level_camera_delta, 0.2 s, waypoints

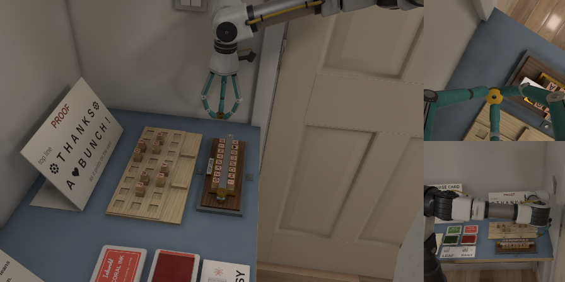R 54 604 851, 0 100 0, -12 0 -99, 19, tips 0 -16 198, 13 8 199, -14 9 199. Base. Camera 691, 3 64 77, 100 -5 0

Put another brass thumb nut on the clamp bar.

R511492477499441499485t500513496i484490494m516490494 B500500500
